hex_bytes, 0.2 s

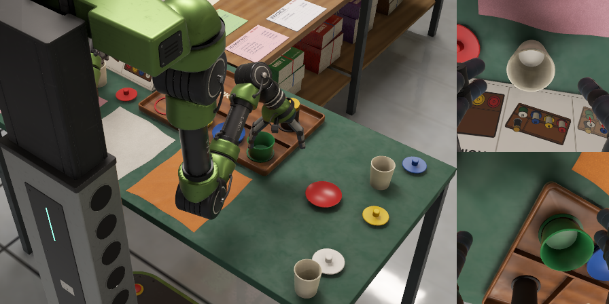R 126 1286 1444, -1 100 1, -100 -1 9, 124, tips 0 -71 145, 12 70 146, -12 70 146. L -448 1261 1856, 1 100 0, -84 0 55, 92, tips 0 55 146, 12 -55 147, -12 -55 147. Base. Camera 2168, 0 67 74, 100 1 0

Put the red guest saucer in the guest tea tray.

94565E83080080083F03B8008008008008008008008008008017FC7FD800800800440800800800800800800800800800800800800
